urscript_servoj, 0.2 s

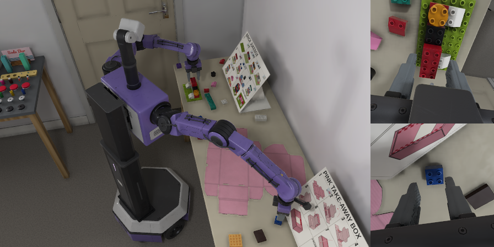R joints 157 61 -61 56 157 71 -40, 207 -807 70, 0 0 -100, -82 -57 0, 39. L joints 90 35 88 97 -56 -107 -24, 508 107 99, 0 0 -100, -86 51 0, 47. Torso joints 682. Base. Camera -523 -1130 1479, 41 53 -74, 76 -65 -5
servoj([2.7326, 1.0711, -1.0623, 0.9736, 2.7476, 1.2443, -0.6919]) # right
rq_move(149) # right
servoj([1.5751, 0.6082, 1.5408, 1.6912, -0.9736, -1.8753, -0.4226]) # left
rq_move(126) # left
set_torso([0.682])
set_base([0.000, 0.000, 0.0000])

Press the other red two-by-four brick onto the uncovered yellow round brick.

servoj([2.6885, 1.0694, -1.0562, 0.9735, 2.7961, 1.2319, -0.3140]) # right
servoj([1.5862, 0.5194, 1.5419, 1.7574, -0.9614, -1.8816, -0.3181]) # left
set_torso([0.686])
set_base([0.000, 0.000, -0.0001])
